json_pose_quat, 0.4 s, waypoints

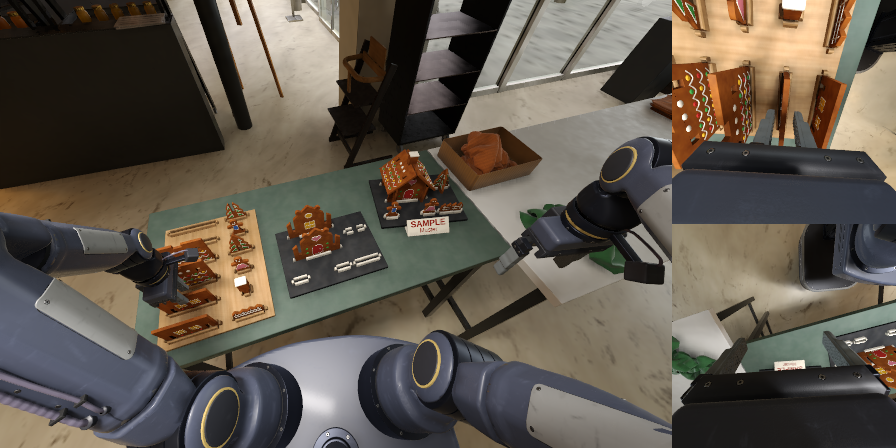R 214 -393 1119, 0 0 -100, 0 100 0, 110. L 328 357 905, 0 0 -100, -98 -20 0, 26. Base. Camera 44 -9 1537, 59 -7 -81, -12 -99 0
{"right": {"position": [0.214, -0.393, 1.119], "rotation": [0.001, 0.000, -1.000, 0.000], "gripper": 0.110}, "left": {"position": [0.328, 0.357, 0.905], "rotation": [0.002, 0.775, -0.631, 0.001], "gripper": 0.026}, "base": [0.000, 0.000, 0.000]}

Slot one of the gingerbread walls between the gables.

{"right": {"position": [0.215, -0.393, 1.119], "rotation": [0.001, 0.000, -1.000, -0.001]}, "left": {"position": [0.328, 0.357, 0.888], "gripper": 0.000}}
